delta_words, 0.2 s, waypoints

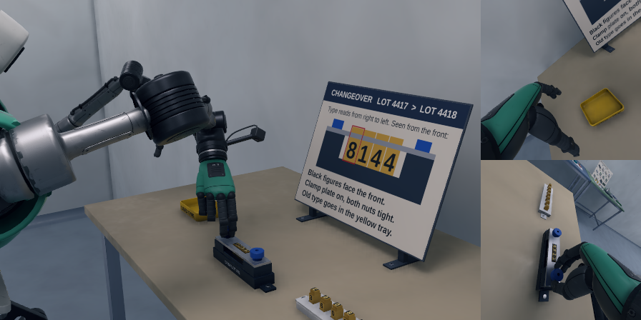R -45 441 1084, 1 100 1, 13 0 -99, 22, tips 15 28 125, 24 65 126, 6 65 126, -10 40 66, -21 39 60. L -167 353 1399, 0 100 0, -88 0 -48, 96, tips 15 12 123, 23 -106 124, 6 -106 125, -10 -40 66, -21 -39 60. Base. Camera 511, -1 27 96, 100 4 0

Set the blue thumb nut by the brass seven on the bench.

R right 0 ccw 7 close 2t500500500i500499500m500494499r500500500l500500500 L right 0t500500500i499500500m500500500r500500500l500500500
